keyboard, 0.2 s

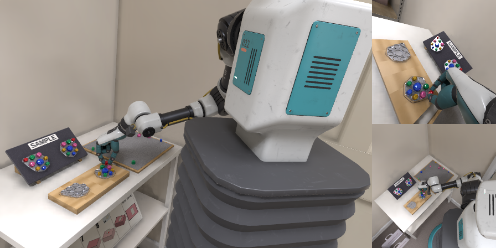R -216 544 858, 0 100 0, -100 0 -7, 0, tips 15 36 124, 17 58 125, 7 45 62, -10 43 55, -22 42 51. Base. Camera 591, 6 38 92, 99 -15 0

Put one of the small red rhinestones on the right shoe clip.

> x1
